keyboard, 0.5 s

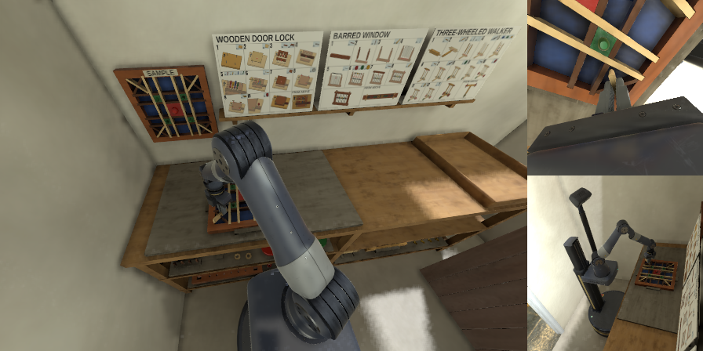R -182 691 410, 5 99 -15, 82 -12 -57, 7. Base. Head -8 48. Camera 769, 0 74 67, 100 0 0

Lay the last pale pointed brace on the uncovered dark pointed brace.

> d1 f8 w1 l1 x7
